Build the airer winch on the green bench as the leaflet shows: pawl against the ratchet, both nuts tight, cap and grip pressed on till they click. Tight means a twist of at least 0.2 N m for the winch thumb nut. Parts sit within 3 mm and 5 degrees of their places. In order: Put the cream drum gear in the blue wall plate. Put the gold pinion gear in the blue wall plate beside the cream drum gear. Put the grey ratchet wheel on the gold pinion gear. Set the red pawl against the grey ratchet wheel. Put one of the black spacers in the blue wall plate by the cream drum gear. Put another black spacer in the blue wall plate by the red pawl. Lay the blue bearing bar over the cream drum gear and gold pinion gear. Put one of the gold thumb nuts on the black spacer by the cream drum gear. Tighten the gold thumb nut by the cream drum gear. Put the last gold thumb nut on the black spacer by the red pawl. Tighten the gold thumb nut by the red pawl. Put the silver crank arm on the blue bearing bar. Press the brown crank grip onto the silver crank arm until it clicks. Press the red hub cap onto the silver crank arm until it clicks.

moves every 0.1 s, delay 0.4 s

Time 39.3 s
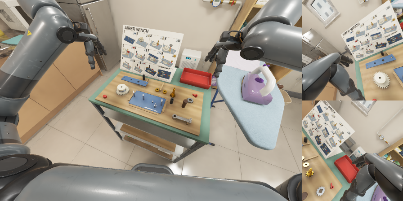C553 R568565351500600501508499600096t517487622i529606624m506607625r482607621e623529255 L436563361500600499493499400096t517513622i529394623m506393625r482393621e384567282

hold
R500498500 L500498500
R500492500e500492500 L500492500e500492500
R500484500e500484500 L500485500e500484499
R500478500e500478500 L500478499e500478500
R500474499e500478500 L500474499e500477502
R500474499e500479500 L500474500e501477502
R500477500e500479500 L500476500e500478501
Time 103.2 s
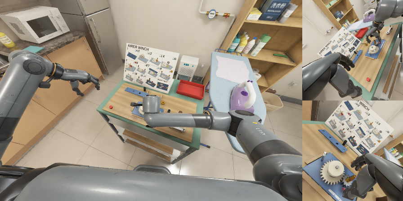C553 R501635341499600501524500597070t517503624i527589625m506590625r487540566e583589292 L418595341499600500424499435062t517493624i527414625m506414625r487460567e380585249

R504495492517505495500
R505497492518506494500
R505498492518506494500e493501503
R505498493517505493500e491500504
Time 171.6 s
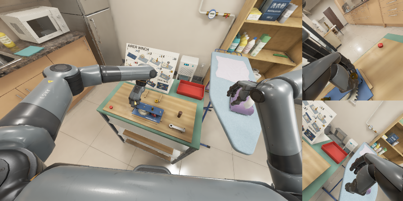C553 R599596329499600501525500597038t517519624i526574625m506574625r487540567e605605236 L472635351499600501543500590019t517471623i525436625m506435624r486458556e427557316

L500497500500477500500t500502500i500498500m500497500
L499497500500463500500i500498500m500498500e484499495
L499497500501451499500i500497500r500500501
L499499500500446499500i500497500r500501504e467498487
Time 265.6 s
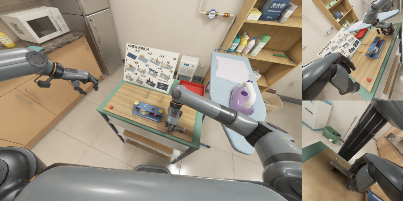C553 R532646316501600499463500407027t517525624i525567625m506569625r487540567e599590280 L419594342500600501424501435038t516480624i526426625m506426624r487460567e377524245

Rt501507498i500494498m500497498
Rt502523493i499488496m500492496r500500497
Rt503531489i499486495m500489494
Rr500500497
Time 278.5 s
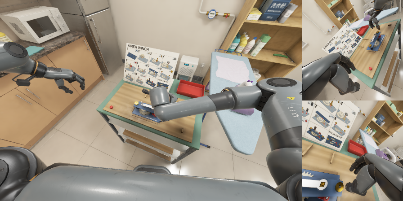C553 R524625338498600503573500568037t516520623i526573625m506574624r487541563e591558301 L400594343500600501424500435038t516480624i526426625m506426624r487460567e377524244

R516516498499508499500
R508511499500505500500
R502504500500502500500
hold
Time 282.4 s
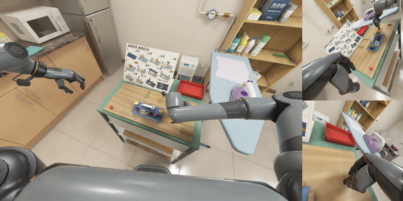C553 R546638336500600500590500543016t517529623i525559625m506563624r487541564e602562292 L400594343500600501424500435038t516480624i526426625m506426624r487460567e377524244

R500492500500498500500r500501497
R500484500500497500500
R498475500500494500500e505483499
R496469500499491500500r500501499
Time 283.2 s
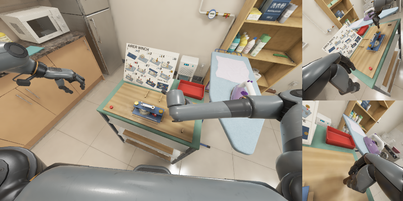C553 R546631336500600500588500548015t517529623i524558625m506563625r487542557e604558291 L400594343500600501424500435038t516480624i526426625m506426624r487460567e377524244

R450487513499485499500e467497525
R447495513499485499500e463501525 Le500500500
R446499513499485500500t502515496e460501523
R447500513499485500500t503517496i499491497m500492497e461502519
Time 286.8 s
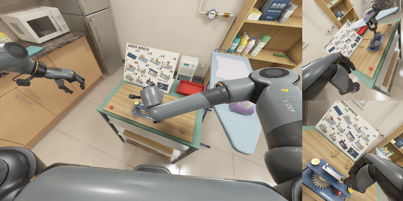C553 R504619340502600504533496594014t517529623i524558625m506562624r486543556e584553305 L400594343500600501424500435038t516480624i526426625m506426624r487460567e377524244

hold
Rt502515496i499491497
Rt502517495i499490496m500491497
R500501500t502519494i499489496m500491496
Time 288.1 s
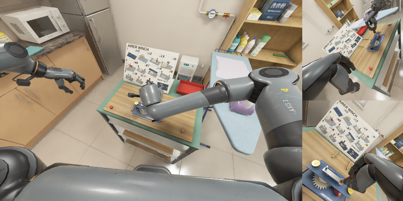C553 R503617340502600503533496594014t517529623i524557625m506562624r486543556e583552305 L400594343500600501424500435038t516480624i526426625m506426624r487460567e377524244

R472501510t502516496i499492497m500492497
R481502507500500499500t502518494i499491496
R490502504t502520494i499490496m500491496
Rt502517495i499491497m500492497
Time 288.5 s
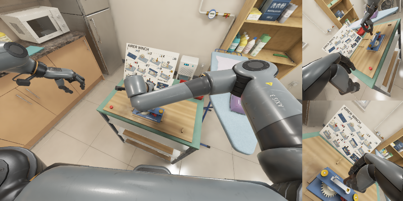C552 R492612345505600502533496594015t517529624i524557625m506562624r486543556e571550310 L400594343500600501424500435038t516480624i526426625m506426624r487460567e377524244

R500501500t501513496i499493497m500493497
hold
hold
R500503499501500499500
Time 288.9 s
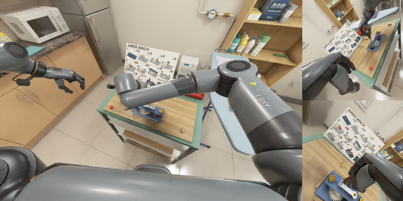C553 R483613348507600501534496594014t517530623i524557625m506562624r486543556e561551311 L400594343500600501424500435038t516480624i526426625m506426624r487460567e377524244

R500506498502499498500
R500507498
R500506499
R500505500
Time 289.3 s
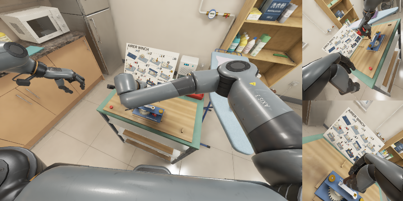C553 R483613348507600502534496594014t517529623i524557624m506562624r486543556e561551311 L400594343500600501424500435038t516480624i526426625m506426624r487460567e377524244

R500504500
R500502500
hold
hold
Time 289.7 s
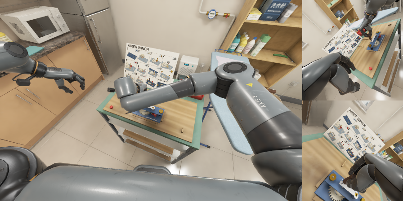C552 R483616348509600503533494594014t517529623i524557624m506562624r486543556e560552311 L400594343500600501424500435038t516480624i526426625m506426624r487460567e377524244

Rt502521494i499490497m500490496r500499501
R501500500t503527490i499487495m500487494
R501503500t503528490i499486495
R501507500i499485494m500486494r500500499
R500509500e498501500
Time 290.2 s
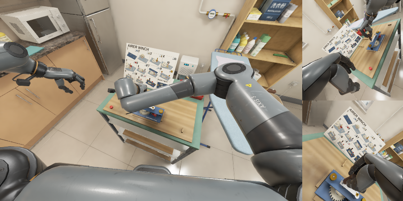C553 R483617348509600503533494594014t517529623i524557624m506562624r486543556e560553311 L400594343500600501424500435038t516480624i526426625m506426624r487460567e377524244

R500509500
R500507500
R500506500
R500506500
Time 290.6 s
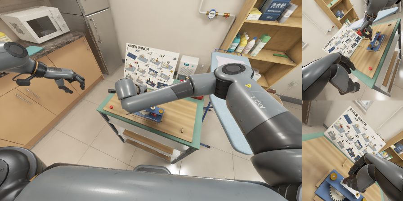C552 R483618348508600503533494594013t517530623i524557625m506562624r486542557e560554311 L400594343500600501424500435038t516480624i526426625m506426624r487460567e377524244

R500507500
R499508500
R500509500t504531487i499484493m500484492
R501510500t504534485i499482492m500482491
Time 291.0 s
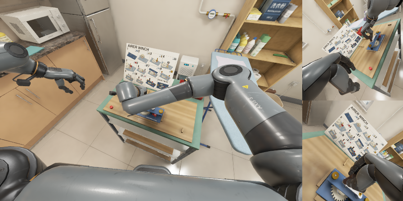C552 R483622348509600503533494594013t517530623i524557625m506562624r486542556e559555311 L400594343500600501424500435038t516480624i526426625m506426624r487460567e377524244

R501511500t505537482i498480491m500481490
R501512500m500481491
R502512500t505536483
R503509500
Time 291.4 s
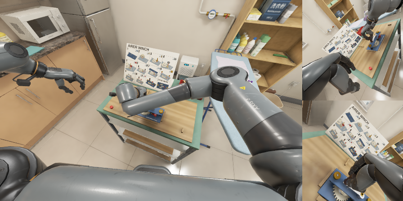C552 R482623349508600504533494594013t517530623i524557625m506562624r486542556e558556311 L400594343500600501424500435038t516480624i526426625m506426624r487460567e377524245

hold
hold
hold
hold
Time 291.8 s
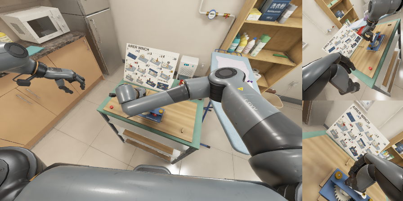C552 R481625349508600504532493594012t517531623i524557625m506562624r486542556e557557311 L400594343500600501424500435038t516480624i526426625m506426624r487460567e377524245

R502511500
R502513500
R502512500
hold
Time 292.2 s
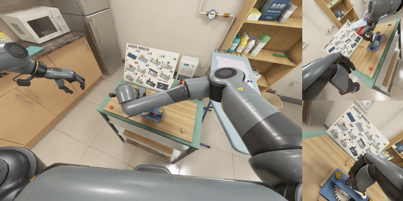C552 R481625349508600504532493594012t517531623i524557625m506562624r486542556e557557311 L400594343500600501424501435038t516480624i526426625m506426624r487460567e377524245

hold
hold
R502512499
R501513500
hold
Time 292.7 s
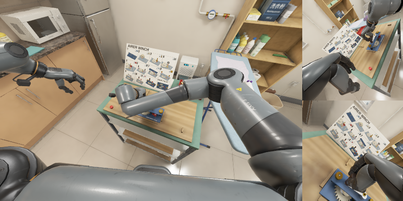C552 R481625350508600504532493594012t517531623i524556625m506562623r486542556e556557312 L400594343500600501424501435038t516480624i526426625m506426624r487460567e377524245

hold
hold
hold
hold
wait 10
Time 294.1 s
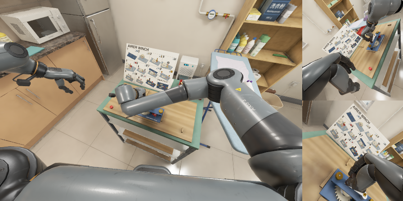C552 R480626350509600504533493594011t517531623i524556624m506562623r486542556e556557312 L400594343500600501424501435038t516480624i526426625m506426624r487460567e377524245

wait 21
R502511499
R504506499
R506500498
R507497498
R508496498e507495500
R507494497e504493501
R506494498
R504496499
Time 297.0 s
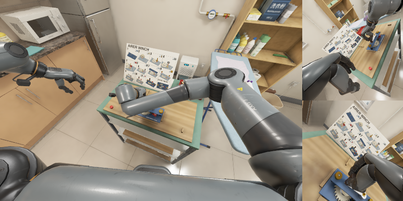C552 R481624349508600504532494594011t517531623i524556624m506562623r486542556e557557311 L400594343500600501424500435038t516480624i526426625m506426624r487460567e377524245

hold
hold
hold
R502499499
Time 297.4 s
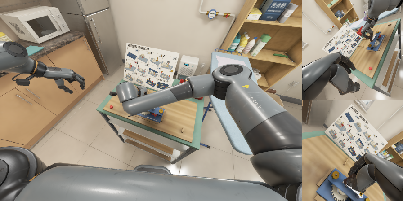C552 R483621348508600504532494594011t517531623i524556624m506562624r486542556e559554311 L400594343500600501424500435038t516480624i526426625m506426624r487460567e377524244

R502497499
R502496499
R502496499
R501497500t504534485i499483492m500481491
Rt503528489i499486494m500484493r500501500
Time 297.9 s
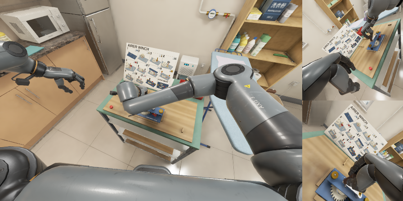C553 R483621348508600503533494594011t517531623i524556624m506562624r486542556e560554311 L400594343500600501424500435038t516480624i526426625m506426624r487460567e377524244

hold
Rt503527489i499487494
Rt503527490i499487495m500485493
R499501499
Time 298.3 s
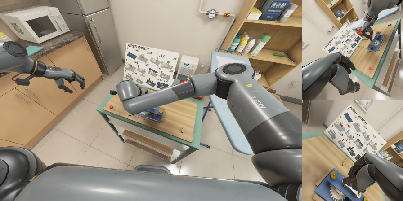C553 R484619348508600503533494594012t517531623i524556624m506563625r486542556e560553311 L400594343500600501424500435038t516480624i526426625m506426624r487460567e377524244

R498504500
R498505500
R499504500
hold
hold
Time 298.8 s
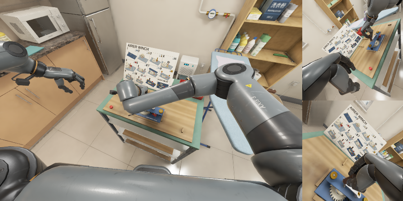C553 R484620348508600504533494594012t517531623i524556624m506563625r486543556e560553311 L400594343500600501424500435038t516480624i526426625m506426624r487460567e377524244

R500500499
hold
Rt502521493i499490496m500488494 Lt501499500i500501500m500501501
Rt501507498i500497499m500496498 Lt501495499i500502499m500501500r500500499
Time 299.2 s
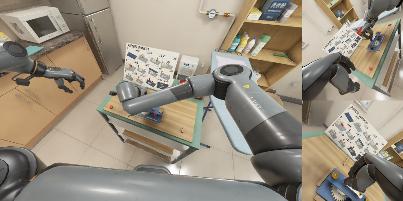C553 R483621348508600504533494594012t517531623i524556625m506563625r486543556e559554311 L400594343500600501424500435038t516480624i526426625m506426624r487460567e377524244

Rt500499500i500501500m500501500 Lt500499500i500501500m500501500r500500499
Rt500499500i500501500m500501500 Lr500499500
Rt500499500i500502500m500502500 Lr500500501
Rt500498500i500502500m500502500
Rt500495500i501508500m500505500r500499502
Rt500490500i502516500m500510500r500498505
Rt500492500i502519499m500509500r500497506
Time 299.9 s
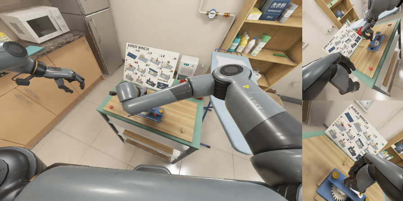C553 R483621348508600503533494594016t517528624i524558625m506565625r486543556e559554311 L400594343500600501424500435035t517479624i526427625m506427624r487459566e377524244

Ri501510500m500505500r500498507
Rt500499500i500502500m500500499r500499505
Rr500500504
Ri500498500m500499500
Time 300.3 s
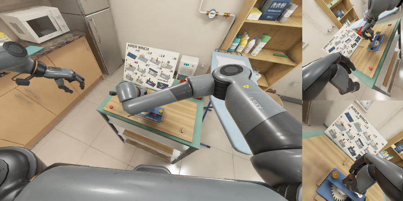C553 R483621348509600503533494594032t517522624i526569625m506572625r487542559e559554311 L400594343500600501424500435036t517479624i526427625m506427624r487460567e377524244

hold
hold
hold
hold
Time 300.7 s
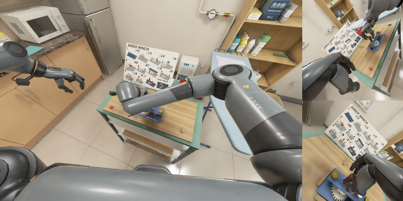C553 R483621348509600503533494594039t517519624i526575625m506574624r487540566e559554311 L400594343500600501424500435036t517479624i526427625m506427624r487460567e377524244

hold
L501501500
R500495500 L506508501
R501489500 L512518502
R504482499 L518526504
R509477498 L522533505
R521477496e524485497 L527539506
R535480494499499501500e537485495 L530544507
R548485492499499502500e551487488 L532547507
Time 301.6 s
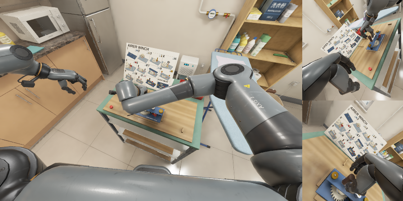C552 R483619348508600503533494594038t517519624i526574625m506574625r487540566e560553311 L403597344500600501424500435035t517479624i526427625m506427624r487460567e377525246

R555489490499499502500 L530547506
R558490489 L526542505
R559492488499498501500 L520537504
R558492489499498501500e557487460 L513530503501500499500
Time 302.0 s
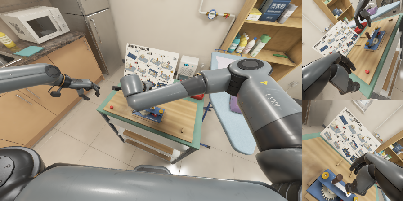C552 R492610346508600503532494595038t517519624i526574625m506574625r487540566e570548310 L413615347500600500424500435035t517479624i526427625m506427624r487460567e377528256

R555492489499499501500e548485457 L508524501
R538494492e531489468 L503513500
R521497496500500500500
R511499498
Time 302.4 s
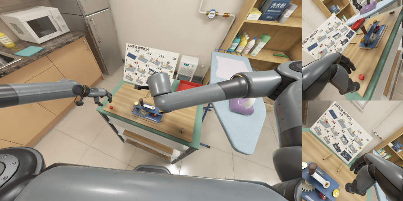C553 R516606342505600503530496595038t517519624i526574625m506574625r487540566e595545299 L424633349499600500424499435035t517479624i526427625m506427624r487460567e377536267

R510499499 L499500501
R511498498499499500500
R511498497
R509498497500499501500e512525487
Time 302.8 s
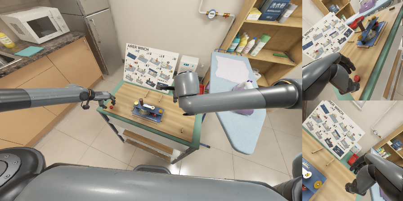C552 R533603339503600503529496596038t517519624i526574625m506574625r487540566e609540285 L426640350500600501424500435035t517479624i526427625m506427624r487460567e377539271

R510498498e513551484 Le501498502
R512499498e509557483
R514498499e505552482
R518498498500500500500e503558475
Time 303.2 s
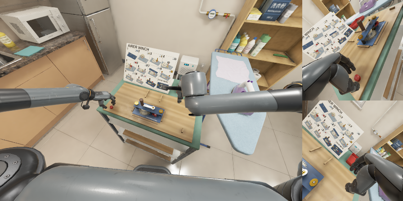C553 R537603338503600502528497596038t517519624i526574625m506574625r487540566e614539280 L426640350500600501424500435035t517479624i526427625m506427624r487460567e378539271

R523496496e498564469
R527496495500500501500e491563466
R527496495e486556468
R533495495500499500500e478555468
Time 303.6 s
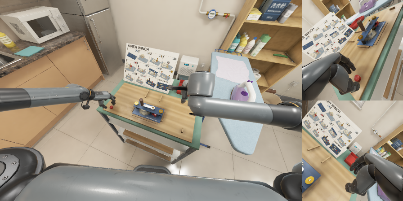C553 R542602337503600502527497596038t517519624i526574625m506574625r487540566e617561273 L426640350500600501424501435035t517479624i526427625m506427624r487460567e378538271

R543494493500499500500e471556463
R550494491e474543464
R547494491500500500500e487522471
R538495493500499500500
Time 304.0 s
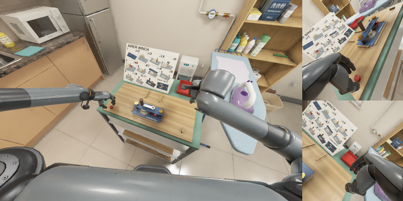C552 R553600335501600502527498596038t517519624i526574625m506574625r487540566e614586259 L426640350500600501424501435035t517479624i526427625m506427624r487460567e378538271

R529496495500499500500
R519497497
R508498499500500500500
hold
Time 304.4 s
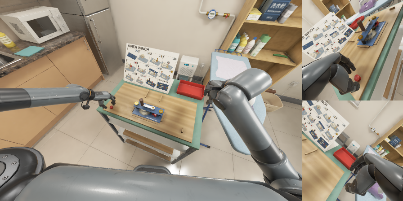C552 R573597331500600501526499597038t517519624i526574625m506574625r487540566e605603245 L426640350500600501424501435035t517479624i526427625m506427624r487460567e378538271

hold
hold
L502506502
L504511503
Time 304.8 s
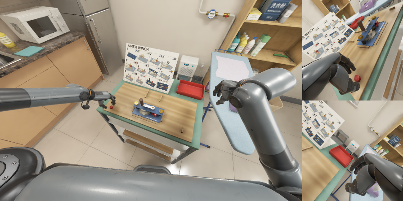C552 R581596330499600501524499597038t517519624i526574625m506574625r487540566e606604240 L426640350500600501424500435035t517479624i526427625m506427624r487460567e378538271

L503513502
L501512501
L500510500
L500507500
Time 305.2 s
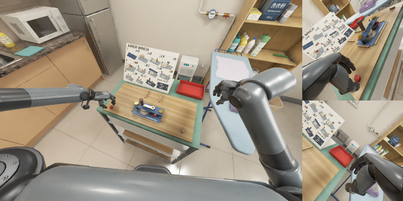C552 R581596330499600501525499597038t517519624i526574625m506574625r487540566e606603240 L426640350500600501424501435035t517479624i526427625m506427624r487460567e378539272

L499505500
L499503500
hold
hold
